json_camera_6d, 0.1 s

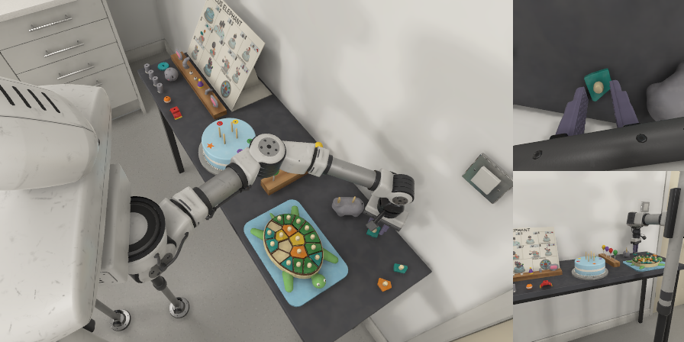R 372 175 1109, 0 57 82, -84 -44 30, 29. Base. Camera 1828, 0 -56 -83
{"arm": {"position": [0.372, 0.175, 1.109], "rotation": [-0.538, 0.692, -0.482, -0.843, -0.445, 0.303], "gripper": 0.029}, "base": [0.000, 0.000, 0.000]}

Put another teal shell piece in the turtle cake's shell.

{"arm": {"position": [0.372, 0.181, 1.118], "rotation": [-0.538, 0.692, -0.481, -0.843, -0.444, 0.304], "gripper": 0.021}, "base": [0.000, 0.000, 0.000]}
